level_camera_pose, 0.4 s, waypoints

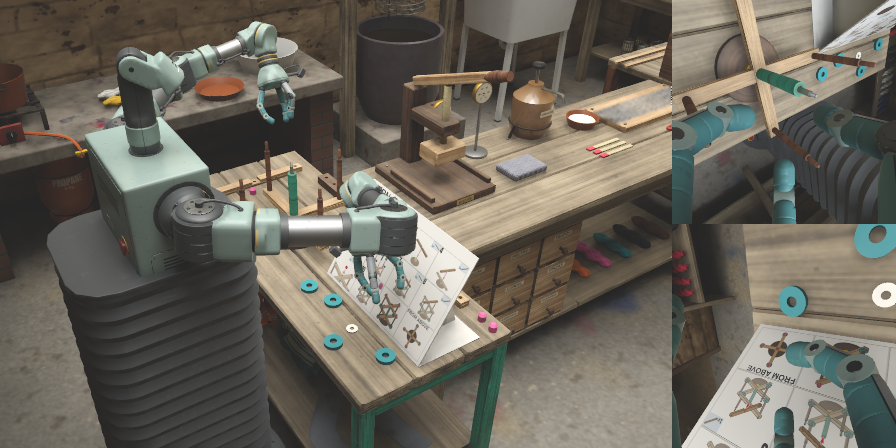R 91 1042 1256, 17 87 -46, 8 45 89, 90, tips 0 -85 146, 9 5 147, -55 32 146. L -161 865 1832, 24 83 -51, 72 -50 -48, 50, tips 0 33 147, 29 -16 146, -29 -17 146. Base. Camera 1959, 0 56 83, 100 1 0
R523760564517587454508545589090t500500500i500500500m500500500 L460716708524583449572450452050t500500500i500500500m500500500 B500500500

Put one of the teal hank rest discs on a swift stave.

R521786553503583444538551577090 L460716708524583450572450452051i501500500m499499501
